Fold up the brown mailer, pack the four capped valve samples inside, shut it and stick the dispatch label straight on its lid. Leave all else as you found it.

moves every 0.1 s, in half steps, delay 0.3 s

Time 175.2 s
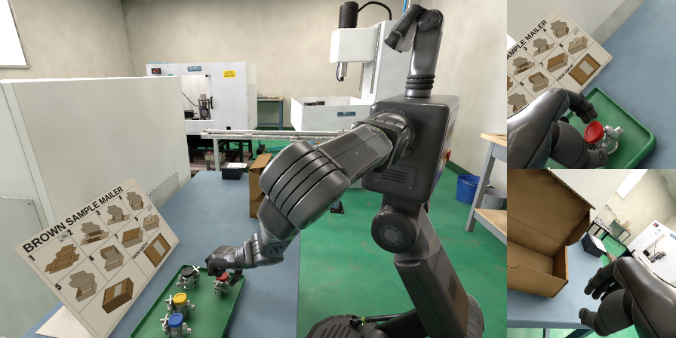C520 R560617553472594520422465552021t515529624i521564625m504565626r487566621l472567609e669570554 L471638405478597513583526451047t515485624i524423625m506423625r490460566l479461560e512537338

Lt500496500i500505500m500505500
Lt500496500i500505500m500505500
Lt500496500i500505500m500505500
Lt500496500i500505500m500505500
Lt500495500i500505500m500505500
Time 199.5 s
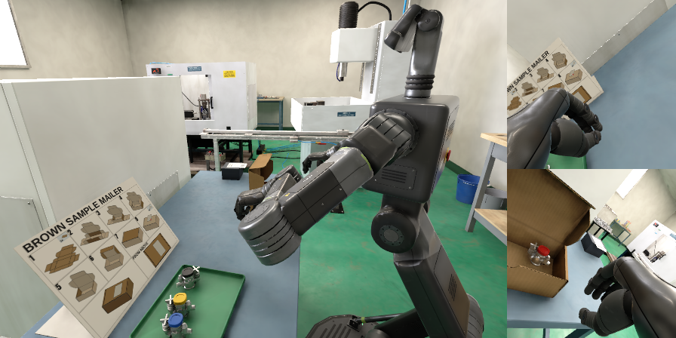C520 R560617553472594520422466552021t515529624i521564625m504565626r487566621l472567609e669570554 L489616453475597507593526473000t516458624i523448625m506450625r490458561l478460555e501577367

L577496579500510500500e513552606
L575496578500510500500e519544607
L572496580500510500500e523536606
L553498588e526524606
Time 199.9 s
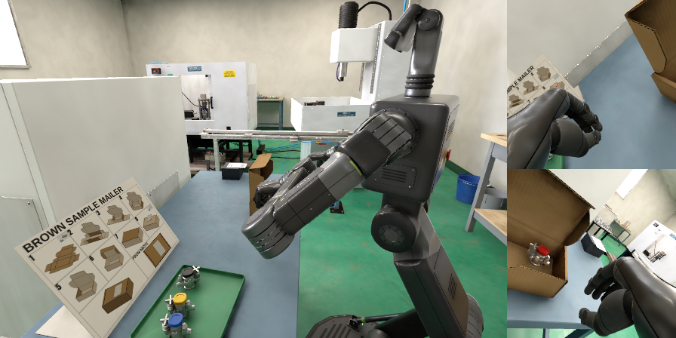C520 R560617553472594519422466552021t515529624i521564625m504565626r487566621l472567609e669570554 L506616470475596509590526466000t516458624i523448625m506450625r490458561l478460555e503589389

L535500598e528516605
L524498603e528506602
L523498606e531500599
L519498604502502499500e532492591
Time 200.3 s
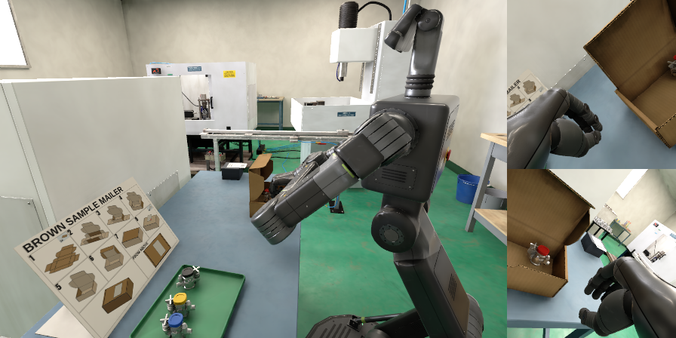C520 R561617554472594519422465552021t515529624i521564625m504565626r487566621l472567609e669570554 L518615490475596510589526462000t516458624i523448625m506450625r490458561l478460555e508595412

L518498605502504499500e532486585
L515498605502506499500
L512498599502506499500
L506498560
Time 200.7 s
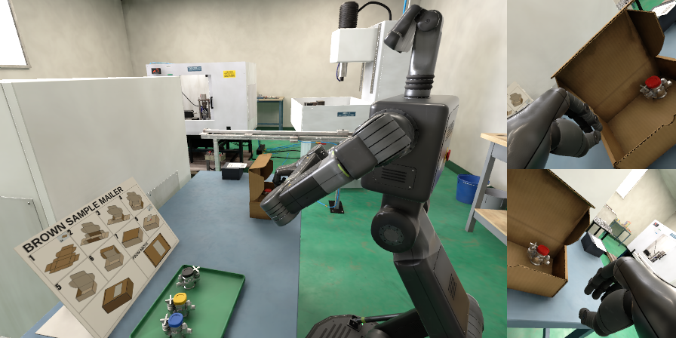C520 R561617554472594519422466552021t515529624i521564625m504565626r487566621l472567609e669570554 L522616513476597510588526461000t516458624i523448625m506450625r490458561l478460555e515593432

L501498520
L497498497
hold
hold
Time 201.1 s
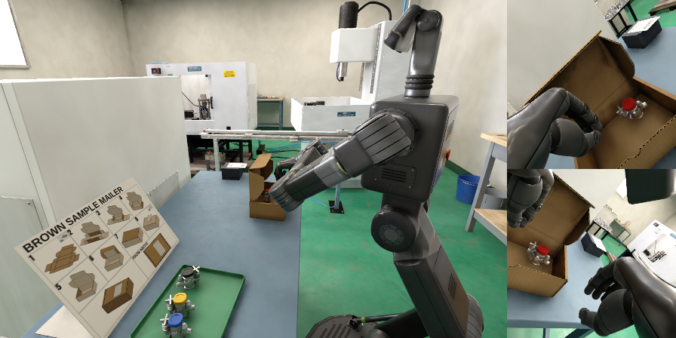C520 R561617554472594519422466552021t515529624i521564625m504565626r487566621l472567609e669570554 L524616527477597510588525459000t516458624i523448625m506450625r490458561l478460555e520591443

hold
hold
L499500496
hold
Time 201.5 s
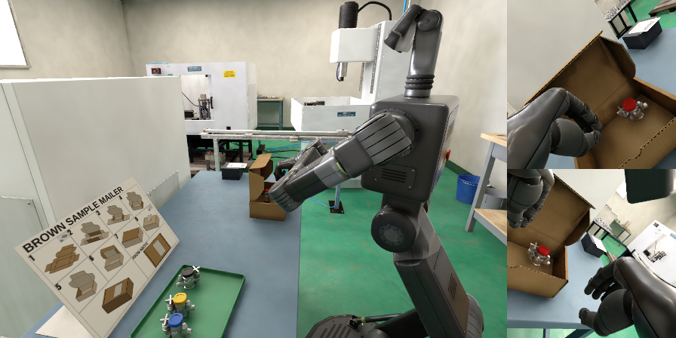C520 R560617554471594519422466552021t515529624i521564625m504565626r487566621l472567609e669570554 L524615527477597511588525459000t516458624i523448625m506450625r490458561l478460555e520591442

hold
hold
L498500488
L496500477t500499500i500501500m500499500r500501501l501501501
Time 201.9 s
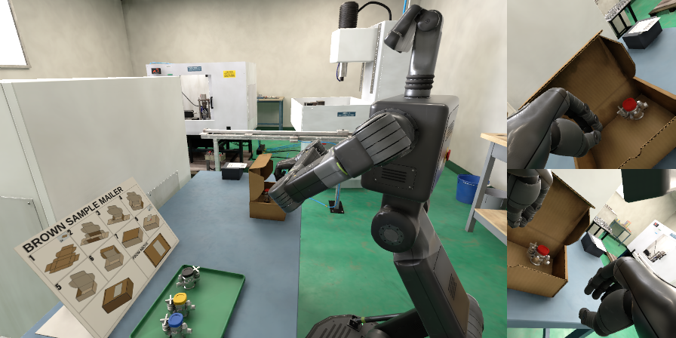C520 R561617554472594519422466552021t515529624i521564625m504565626r487566621l472567609e669570554 L524616526477597511588525459000t516458624i523448625m506450625r490458561l478460555e520591442

L497500471t499505500i500495500m500494500r500501503l500500502
L497500471500498500500t499504500i500497500r500502504l500500503
L495502473t499509500i500492500m500490500
L497502474t500504501i500497501m500496501r500500502
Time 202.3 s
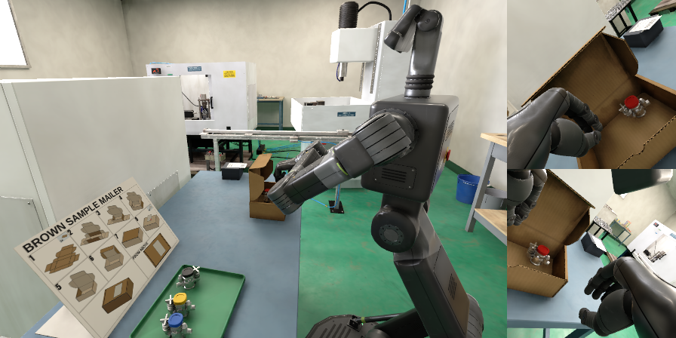C520 R561617554472594519422466552021t515529624i521564625m504565626r487566621l472567609e669570554 L524616523477597511587525459000t516459624i523447625m506448625r490459562l479460556e519592439

L497502474t500508501i500492501m500493501l500501501e489500483
L497502474500498500500t500503500i500497500m500497500r500499501
L495502473t500508500i500492500m500492500
L498502473t500501500i500499500m500499500l501500501
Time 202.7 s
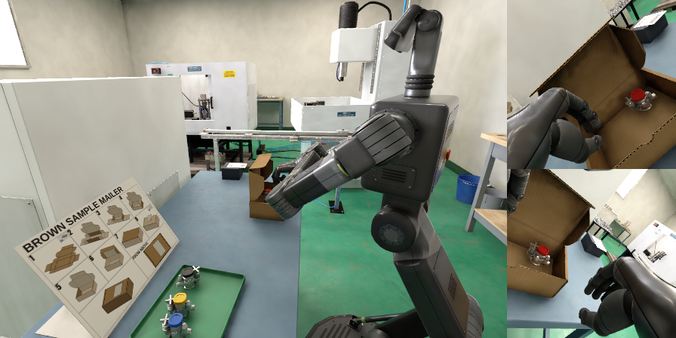C520 R561617554471594519422466552021t515529624i521564625m504565626r487566621l472567609e669570554 L523617518477597511588526460011t515466624i523440626m506440626r490460565l478460558e517593435

L497500474t500505500i500495500m500495500
L495500473500498500500t500502500i500499500m500499500
L495502473t500508500i500493500m500493500
L497502474t500502500i500498500m500499500
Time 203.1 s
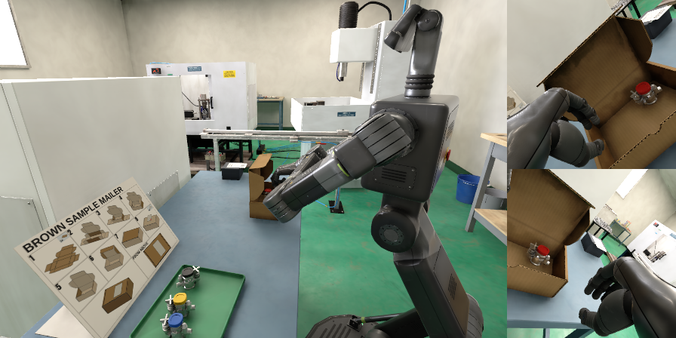C520 R561617554471594519422466552021t515529624i521564625m504565626r487566621l472567609e669570554 L522617512477597510588526460021t515471624i523435626m506435625r490460566l479461559e515594431

L497502474500498500500t500506500i500494500m500494500
L494502468t500508500i500492500m500492500
L487500441e479502450
L481500412e469500422
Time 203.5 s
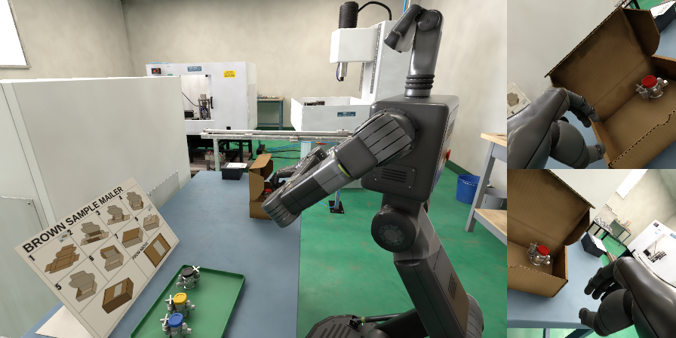C520 R561617554471594519422466552021t515529624i521564625m504565626r487566621l472567609e669570554 L522618507477597510589526462031t515477624i524430626m506430625r490460566l479461560e514595427

L477500394e467496405
L474500394e469490398
L460500403500506500500
L442500413500510500500
